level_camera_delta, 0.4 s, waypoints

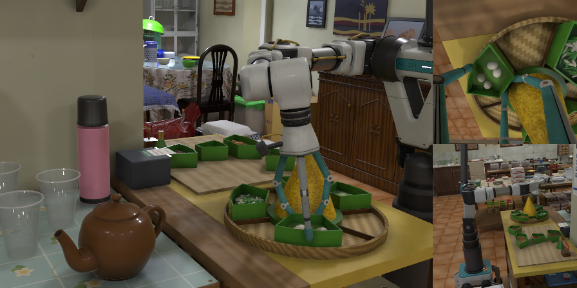R 197 417 1002, 17 99 0, 11 -2 99, 72, tips 0 -84 198, 20 9 200, -19 9 199. Base. Camera 463, 1 25 97, 100 -3 0

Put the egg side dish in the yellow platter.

R501501500500500500504t500492500i513507500m487507500
